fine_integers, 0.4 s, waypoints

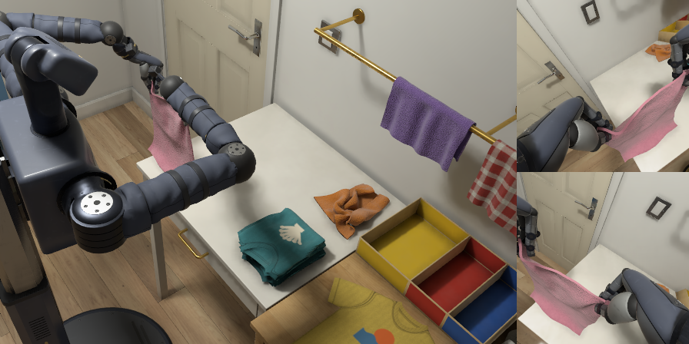R 459 202 1063, -11 21 -97, 96 27 -5, 0, tips 15 39 125, 18 52 126, 3 48 126, -13 47 121, -28 49 109. L 430 399 1062, -4 -24 -97, -100 -3 5, 0, tips 16 -39 125, 25 -50 126, 4 -48 125, -12 -47 122, -28 -49 109. Base. Camera -63 -990 2095, 40 60 -69, 86 -50 6
45893,20247,106263,-17669,-23239,-1522,0,1489,3886,12478,1822,5169,12581,345,4819,12607,-1264,4703,12146,-2784,4869,10939,43015,39908,106202,21060,-20349,2022,0,1579,-3879,12498,2527,-4975,12555,436,-4792,12458,-1230,-4656,12202,-2798,-4912,10922,0,0,0

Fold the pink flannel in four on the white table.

49437,20785,102957,-17731,-23438,-1968,47,1767,6432,11384,1949,3557,11960,481,4075,12177,-1264,4699,12147,-2775,4866,10940,46488,40427,102937,21195,-20615,2388,0,1753,-6402,11448,1923,-3568,11952,460,-4374,12228,-1230,-4651,12203,-2785,-4940,10921,3,0,2
